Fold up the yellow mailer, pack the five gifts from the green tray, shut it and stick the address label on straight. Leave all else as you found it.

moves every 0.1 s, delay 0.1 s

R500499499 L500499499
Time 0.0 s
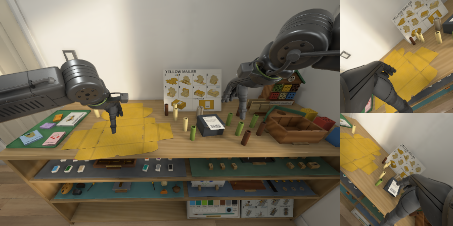C532 R550548328500600500488500599080t513490603i518589604m503590605r489590602l476588586e607507252 L457568337500600500511500401081t513510603i518411604m503410605r489410602l476412586e397533270 E493532

R500497499 L500497499
R500492499e499492501 L500492499e500493501
R500484498e500484501 L500484499e500484500
R500476498e499476501 L499475499e500477500
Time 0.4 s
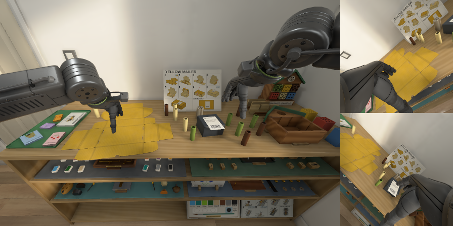C532 R550548328500600500488500599080t513490603i518589604m503590605r489590602l476588586e607508252 L457567337500600499511500401081t513510603i518411604m503410605r489410602l476412586e397534270 E493532

R500469498e499473501 L499469498e501473500
R500468499e498472501 L500468498e501473500
R499471499e499473501 L500471499e501474501
R499473499e499474501 L500473499e501475501
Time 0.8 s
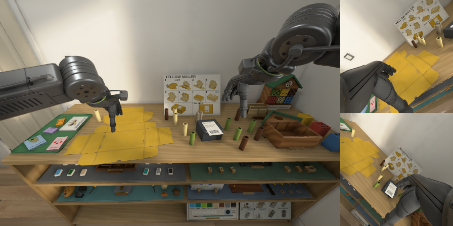C532 R550547328500600500488500599080t513490603i518589604m503590605r489590602l476588586e607507252 L457566337500600500511500401081t513510603i518411604m503410605r489410602l476412586e397532270 E493532

R500475499e499475501 L500475499e500475501
R500474499e499475501 L500474499e500475500
R500475498e500475501 L500475498e500476501
R500474498e500474501 L500475499e500475501
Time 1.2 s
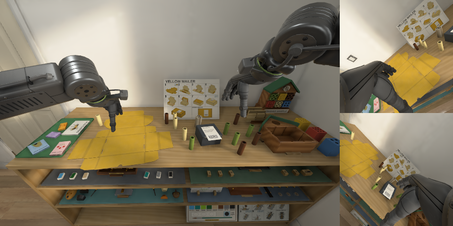C532 R550546328500600500488500599080t513490603i518589604m503590605r489590602l476588586e607508252 L457566337500600500511500401081t513510603i518411604m503410605r489410602l476412586e397533270 E493532

R500476499e500474502 L500476499e500475501
R500480499e500475502 L500480499e499476501
R500488499 L500488499
hold
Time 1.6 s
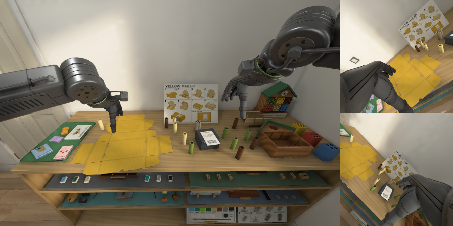C532 R550548328500600500488500599080t513490603i518589604m503590605r489590602l476588586e607507252 L457568337500600500511500401081t513510603i518411604m503410605r489410602l476412586e397533270 E493532

L499499499
hold
hold
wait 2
R500500497499502504500
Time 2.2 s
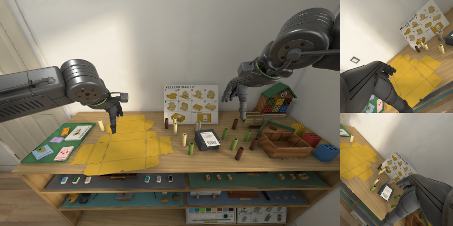C532 R550548328500600500488500599080t513490603i518589604m503590605r489590602l476588586e607507252 L457568337500600500511500401081t513510603i518411604m503410605r489410602l476412586e397533270 E493532

R501500496497506511500e506504496
R502500493494511522500e513509491
R502498491490517535500e519516486
R501495489486523548500e525525483
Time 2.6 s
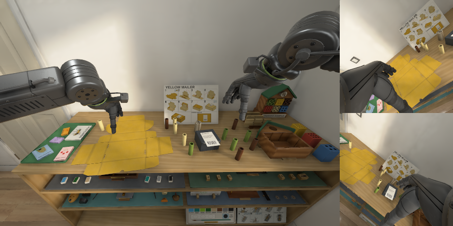C532 R549549326477597495499505600080t513490603i518589604m503590605r489590602l476588586e611511249 L457568337500600500511500401081t513510603i518411604m503410605r489410602l476412586e397533270 E493532

R499489490480528560500e529534481
R498481493474531570500e531543482
R500473498466532580500e532553485
R505466506457532589500e530562491
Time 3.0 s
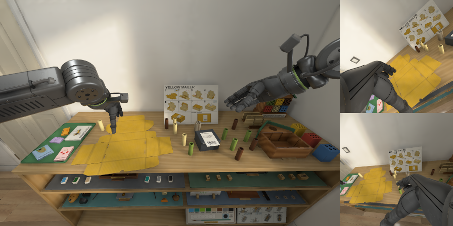C532 R547543324418557493517535592080t513490603i518589604m503590605r489590602l476588586e619520243 L457568337500600500511500401081t513510603i518411604m503410605r489410602l476412586e397533270 E493532

R511464515446528596500e525569501
R515470525436521599500
R513485534426511600500
R502505542417501597500e500573538 Le500500500
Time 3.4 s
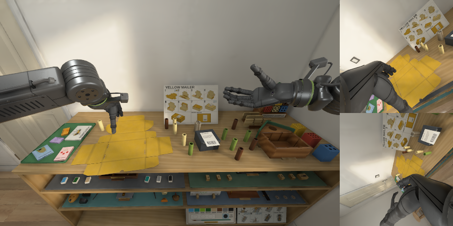C532 R551527333427440532452579539080t513490603i518589604m503590605r489590602l476588586e629549245 L457568337500600500511500401081t513510603i518411604m503410605r489410602l476412586e396533270 E493532

R481526546409490591500e490567550
R452544541405481580500e479555560
R426560529403477567500
R420573517405482550500e469527556
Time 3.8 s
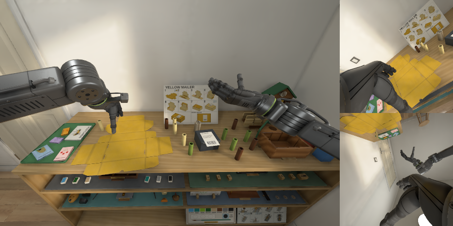C532 R541540351476468591404494472080t513490603i518589604m503590605r489590602l476588586e623570263 L457568337500600500511500401081t513510603i518411604m503410605r489410602l476412586e397533270 E493532

R439584509409493532500
R466589500416502514500
R486587488424505503500
R494577475433505497500e491501513
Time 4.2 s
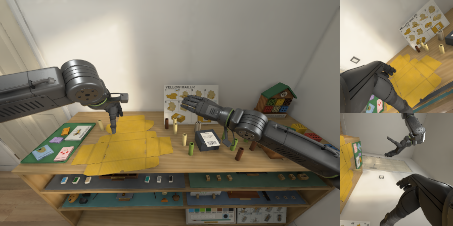C532 R525574352471557577414449505080t513490603i518589604m503590605r489590602l476588586e617574275 L457568336500600500511500401081t513510603i518411604m503410605r489410602l476412586e397533270 E493532

R496564465441502494500
R497549462450500493500
R500535464459499493500
R503523470469499494500
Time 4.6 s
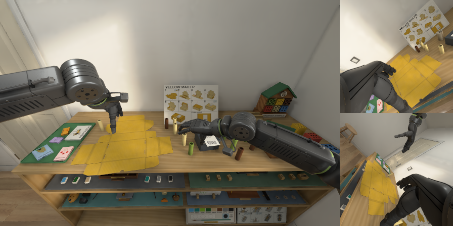C532 R524595339477594526411469534080t513490603i518589604m503590605r489590602l476588586e615575278 L457568337500600500511500401081t513510603i518411604m503410605r489410602l476412586e397533270 E493532

R504513479480500496500 L500499498
R503506488489500498500
hold
hold
